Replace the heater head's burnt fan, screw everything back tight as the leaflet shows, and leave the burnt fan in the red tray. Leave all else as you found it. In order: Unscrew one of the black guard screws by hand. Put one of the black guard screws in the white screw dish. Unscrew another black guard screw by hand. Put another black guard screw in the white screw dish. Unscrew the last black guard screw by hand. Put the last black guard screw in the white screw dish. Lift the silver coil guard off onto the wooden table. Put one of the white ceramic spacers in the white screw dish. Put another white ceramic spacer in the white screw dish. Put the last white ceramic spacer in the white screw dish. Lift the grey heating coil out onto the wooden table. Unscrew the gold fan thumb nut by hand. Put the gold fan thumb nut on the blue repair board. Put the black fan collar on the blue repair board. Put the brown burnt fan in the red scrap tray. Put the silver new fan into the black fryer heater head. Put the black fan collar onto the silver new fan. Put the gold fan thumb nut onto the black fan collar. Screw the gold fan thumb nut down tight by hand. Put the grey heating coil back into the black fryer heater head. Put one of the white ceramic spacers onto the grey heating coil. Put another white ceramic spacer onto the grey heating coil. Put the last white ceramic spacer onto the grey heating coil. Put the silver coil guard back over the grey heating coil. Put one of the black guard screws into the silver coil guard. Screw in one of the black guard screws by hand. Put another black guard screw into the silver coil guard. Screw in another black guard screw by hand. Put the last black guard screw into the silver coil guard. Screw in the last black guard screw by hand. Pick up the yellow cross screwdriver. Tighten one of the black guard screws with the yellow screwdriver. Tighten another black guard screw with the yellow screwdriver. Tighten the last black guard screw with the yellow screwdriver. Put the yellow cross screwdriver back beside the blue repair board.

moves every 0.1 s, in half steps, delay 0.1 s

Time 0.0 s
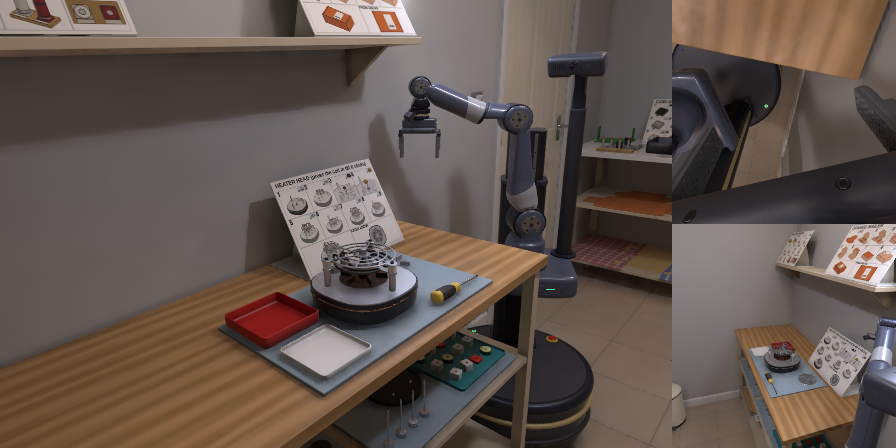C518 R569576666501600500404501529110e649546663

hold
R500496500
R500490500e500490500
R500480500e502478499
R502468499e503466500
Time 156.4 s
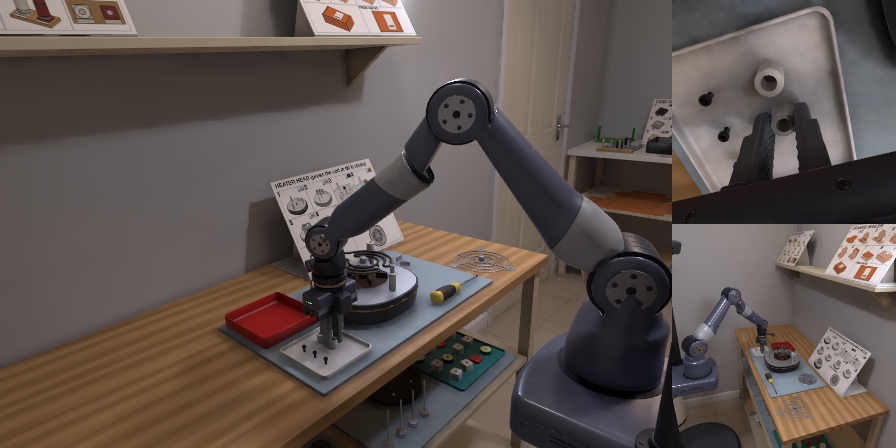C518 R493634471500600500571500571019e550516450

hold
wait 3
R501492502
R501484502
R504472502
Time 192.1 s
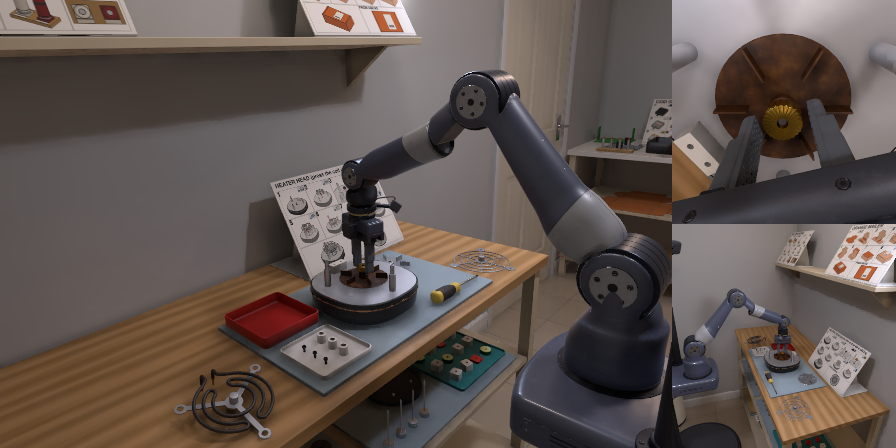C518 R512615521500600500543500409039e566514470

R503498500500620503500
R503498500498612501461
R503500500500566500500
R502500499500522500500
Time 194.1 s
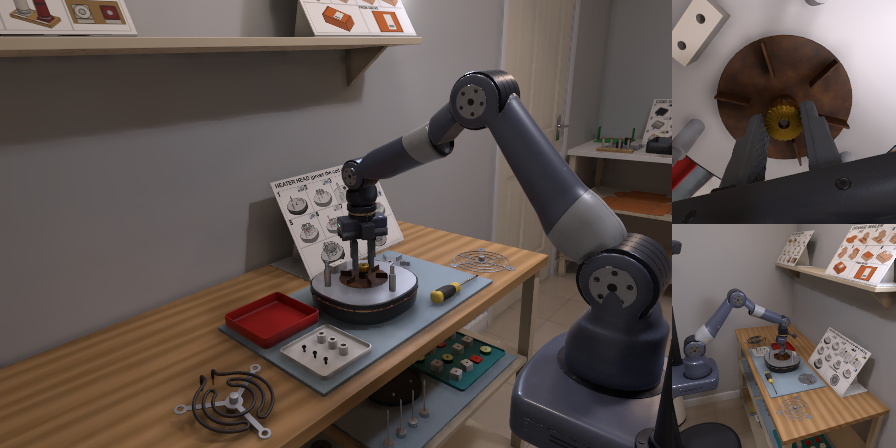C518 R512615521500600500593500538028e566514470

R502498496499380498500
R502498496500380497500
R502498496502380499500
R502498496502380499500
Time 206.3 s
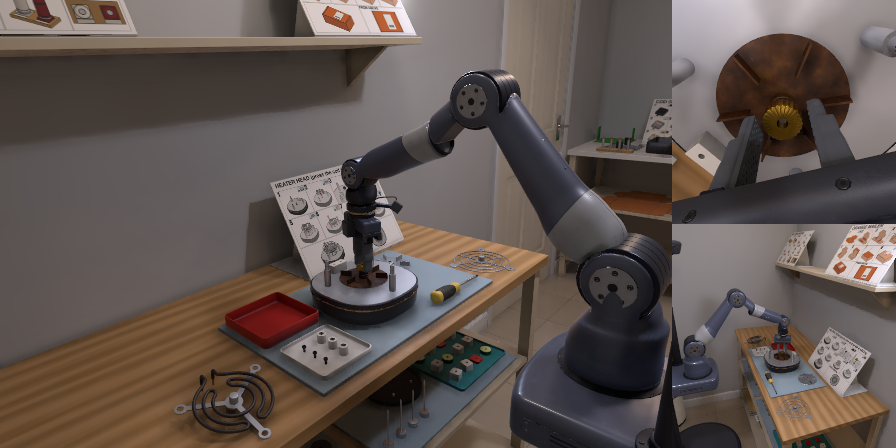C518 R512614521500600500527500404039e566514470

R503500500501616502500
R503498500498600501461
R502498499498554501500
R502498499
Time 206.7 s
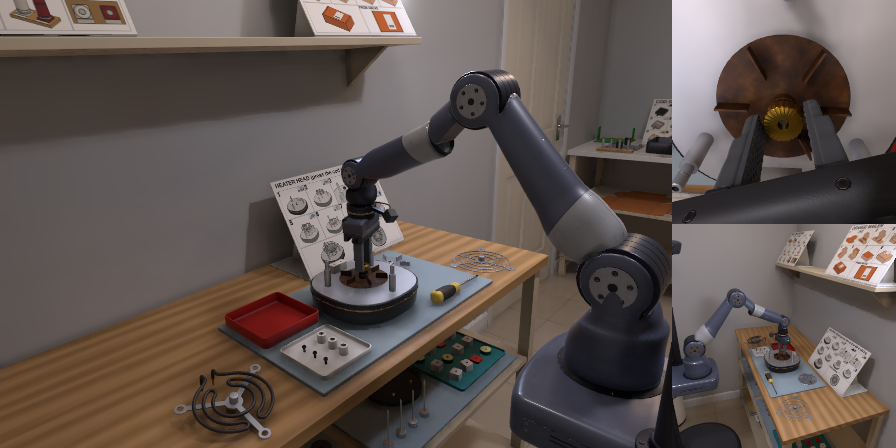C518 R512614521500600500452500412030e566514470

hold
hold
hold
R502498499500450500500
R502498499502400499500
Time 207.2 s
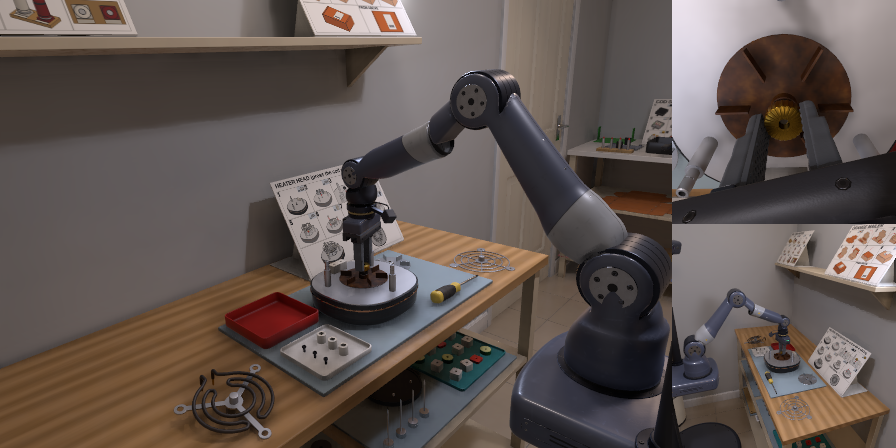C518 R512614521500600500455500411028e566514470

R500498497502384499500
R500498497502382499500
R500498497502382499500
R502498496500380500500
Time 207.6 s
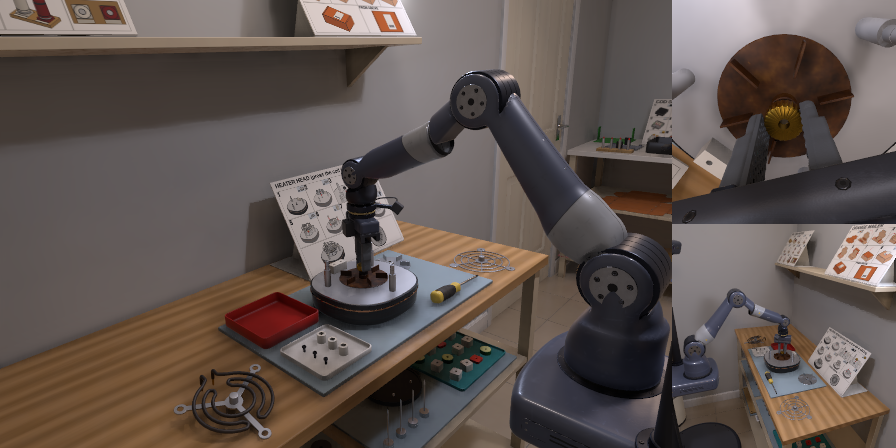C518 R512614521500600500539500408028e566514470

R502498496500382500500
R502498496500382500500
R502498496500382500500
R502498496500382500500
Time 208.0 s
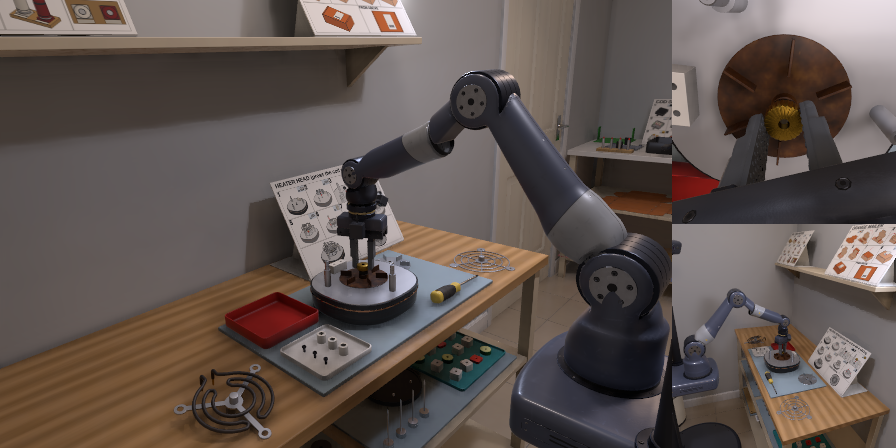C518 R512614521500600500597500474028e566514470

R502498496502382499500
R502498496502382499500
R502498496499382498500
R502498496499382498500
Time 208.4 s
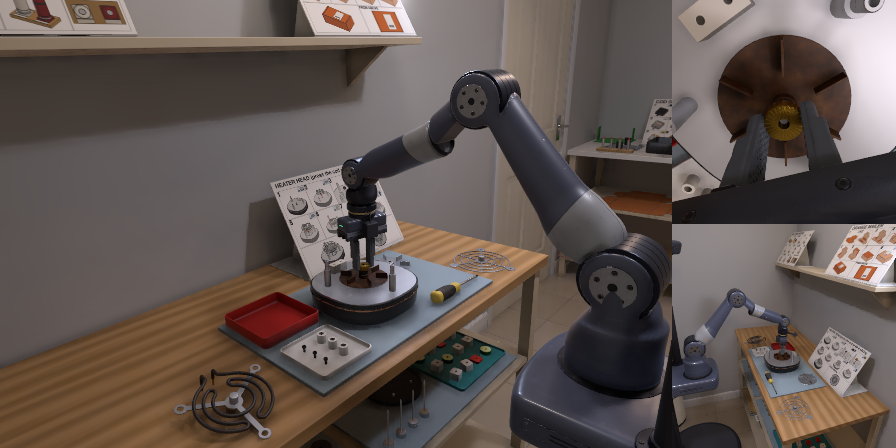C518 R512614521500600500580500559028e566514470

R502498496502384499500
R502498496502382499500
R502498496500380497500
R503498498500380497500
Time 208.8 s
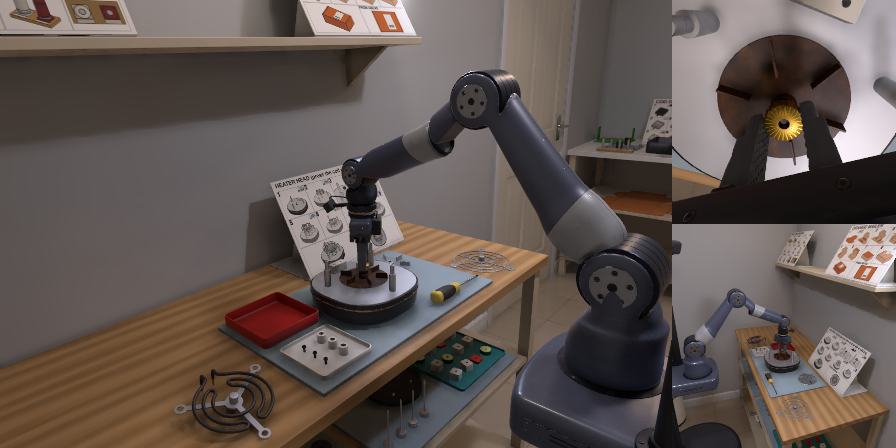C518 R512614521500600500504500600028e566514470

R503498498502384499500
R503498498502384499500
R503498498502380499500
R503498498502382499500
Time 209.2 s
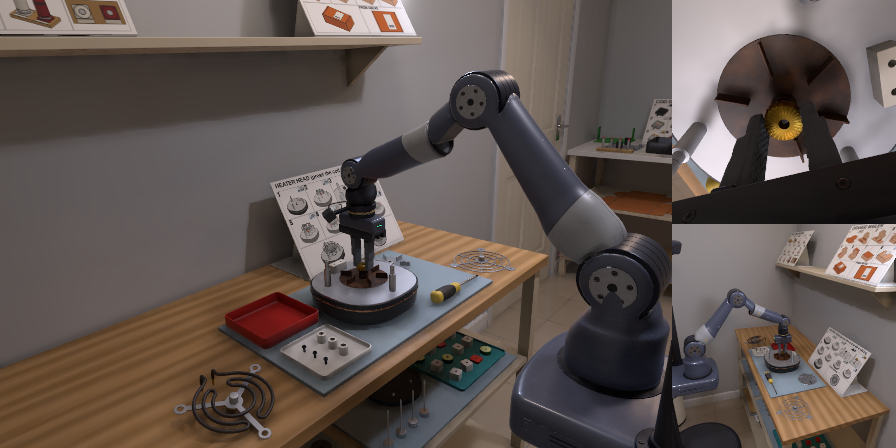C518 R512614521500600500425500566028e566514470

R503498498502382499500
R503498498502382499500
R503498498500382500500
R503498498500390500500
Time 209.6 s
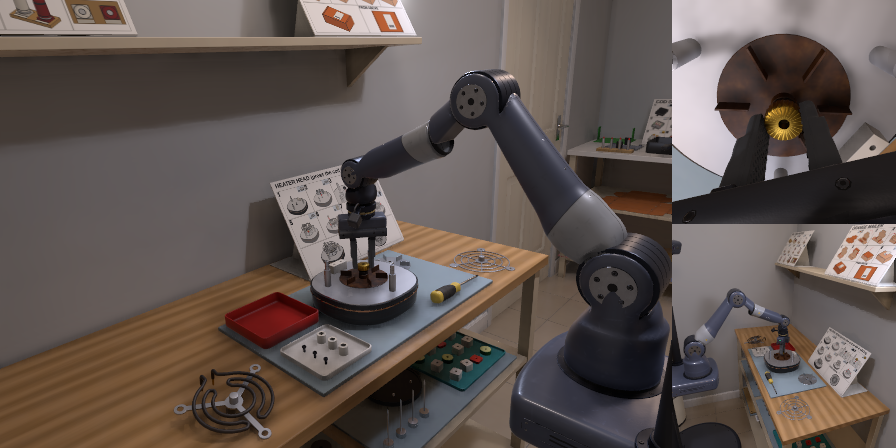C518 R512614521500600500402500482028e566514470

R503498498502432499500
R503498498500476500500
R503498498500496500500
hold
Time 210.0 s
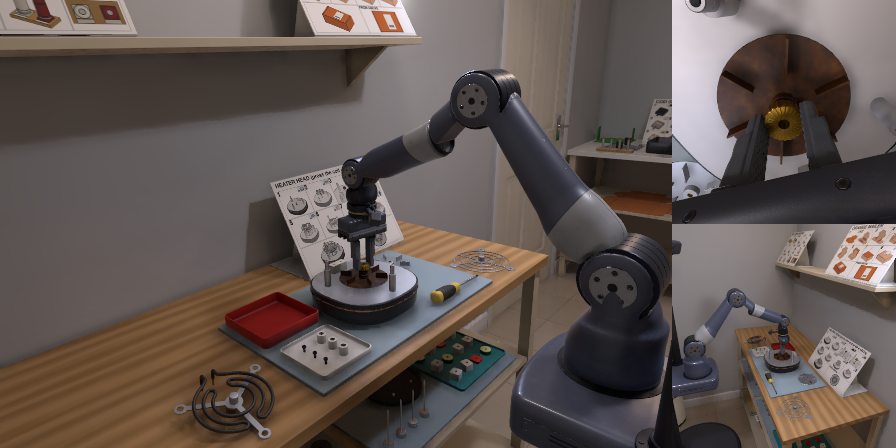C518 R512614521500600500417500444028e566514470

R503498498500500500511
hold
R502498499
hold
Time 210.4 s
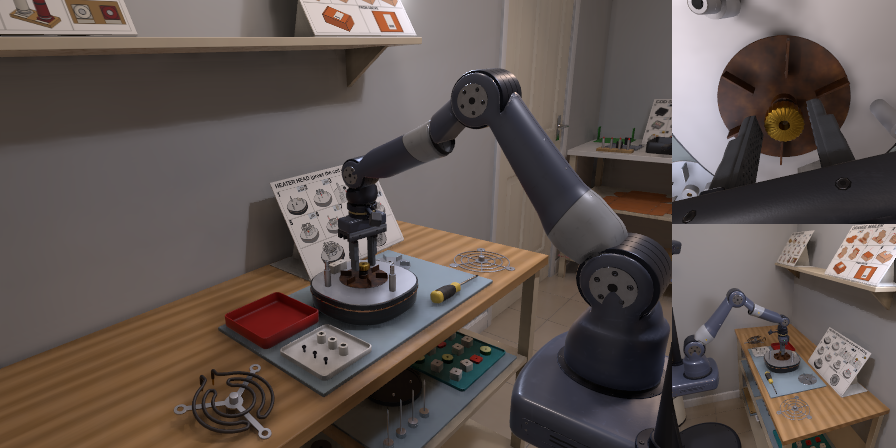C518 R512614521500600501418500443039e566513470

R502498499500510500500
R502498499500550500500
R502498499500592500500
R502498499498614501500
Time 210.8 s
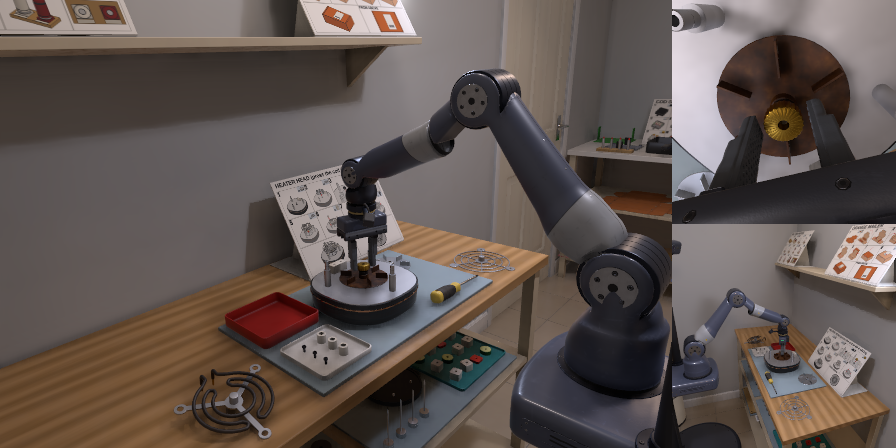C518 R512614521500600501406500467039e566514470

R503498500498616501500
R503498500498616501500
R502500499500616500500
R502500499500616500500
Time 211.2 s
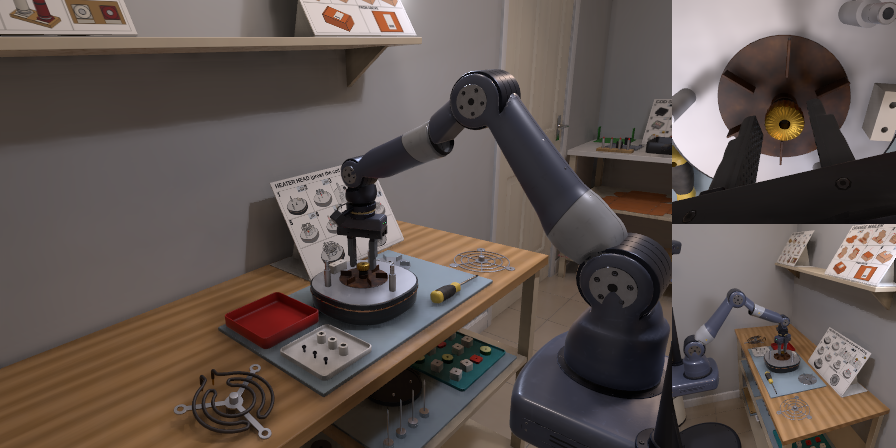C518 R512614521500600500414500551039e566514470

R502498499500618500500
R503498500498618501500
R503498498500616503500
R503498498501614502500
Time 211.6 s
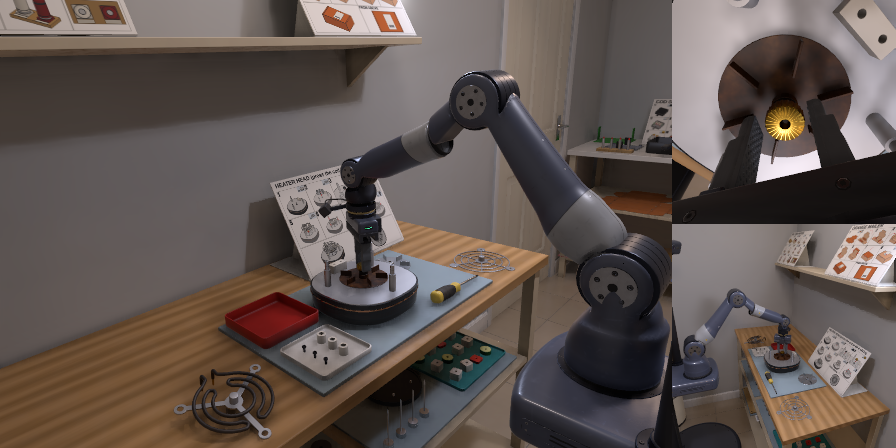C518 R512614521500600500486501599039e566514470

R502498499500616500500
R500498500498616501500
R502498499498616501500
R503498500498616501500
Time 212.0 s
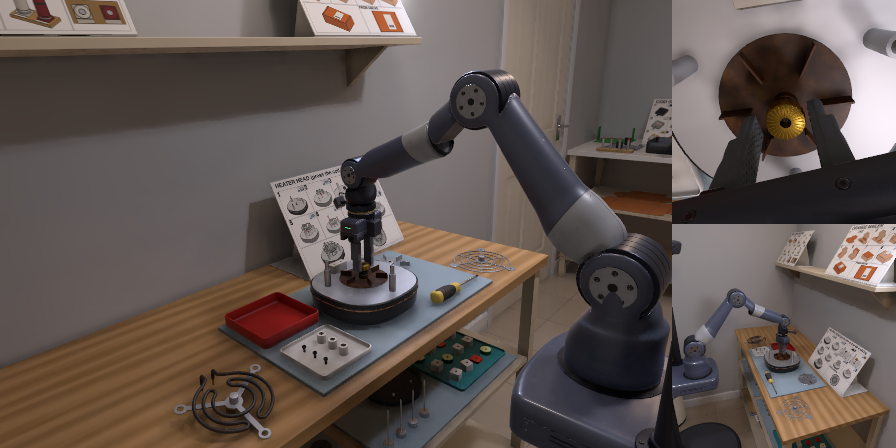C518 R512614521500600500568500573039e566514470

R503498500501608502461
R502500499500568500500
hold
hold
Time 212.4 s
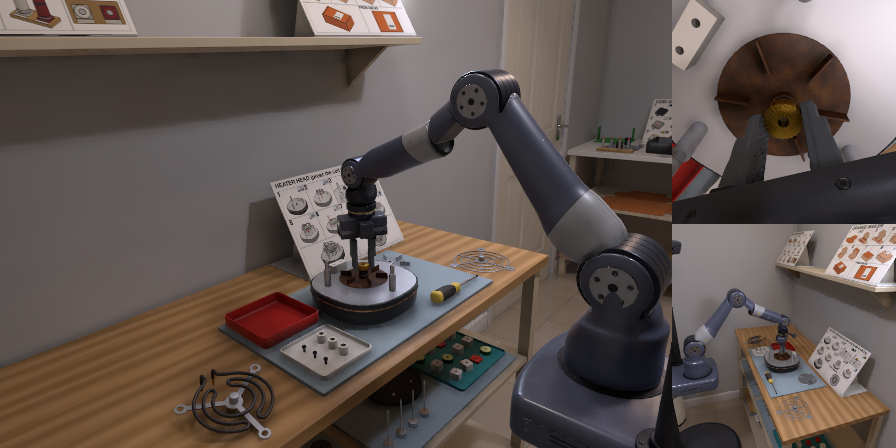C518 R512614521500600500598500519029e566514470

R502500499501500502500
hold
hold
R502498499500450500500
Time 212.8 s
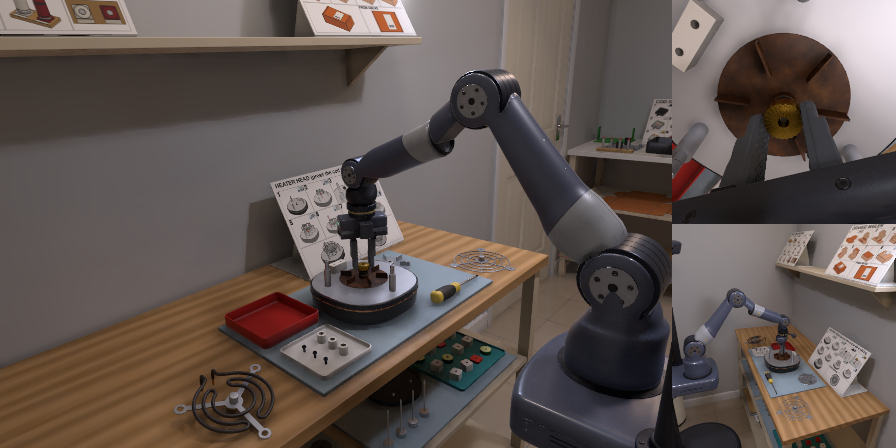C518 R512614521500600500598500519029e566514470

R502498499500402500500
R502498499500386500500
R502496499500384500500
R502496499502384499500
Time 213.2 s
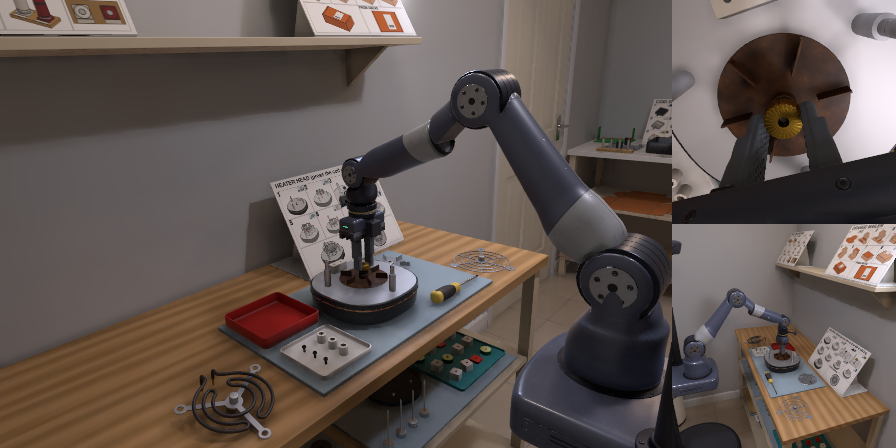C518 R512614521500600500563500578029e566514470

R500496497502384499500
R500496497502384499500
R500494497502384499500
R500494497502384499500
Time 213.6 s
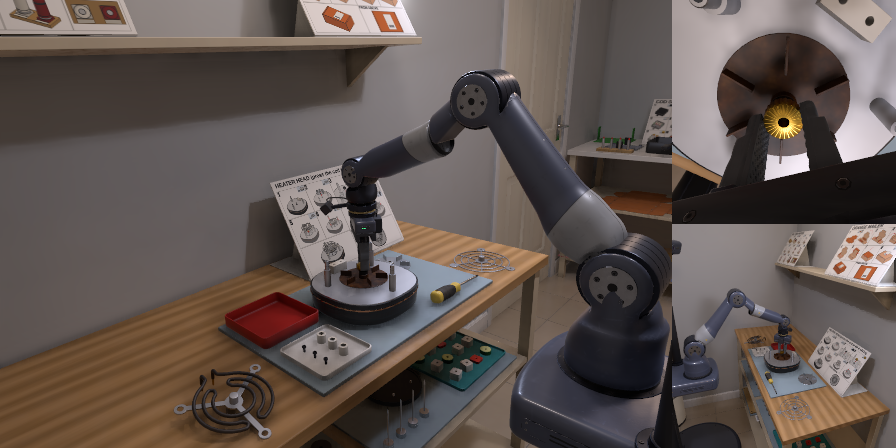C518 R512614521500600500480501598028e566514470

R500494497502384499500
R500494497500384500500
R500494497500384500500
R502496496500384500500
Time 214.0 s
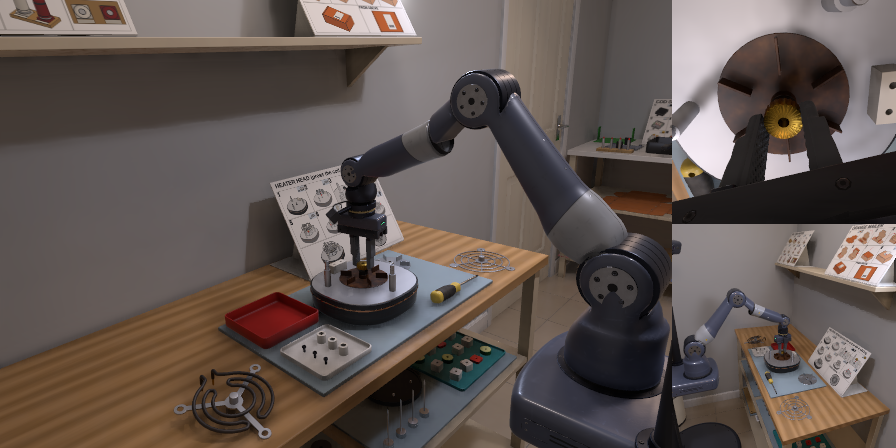C518 R512613521500600500412500547028e566514470

R502496496500384500500
R502496496500384500500
R502496496500392500500
R502496496500432500500
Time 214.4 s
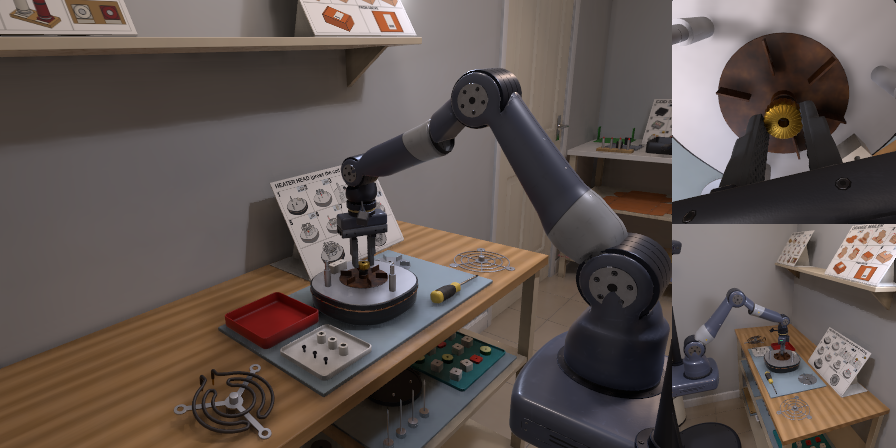C518 R512613521500600501407500463028e566513470

R502498499500476500500
hold
hold
R502492499
R504484499
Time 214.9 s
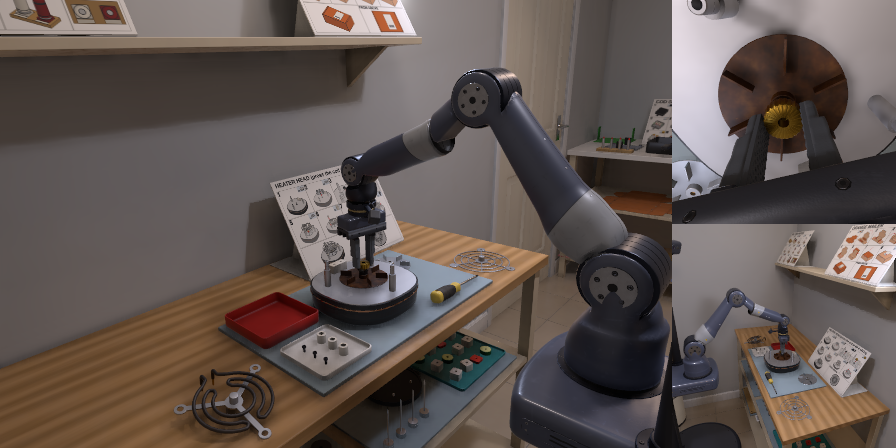C518 R512613521500600500417500445028e566513470

R506476501500506500500
R511472504500516500500
R521476512500532500500
R534482519500550500500
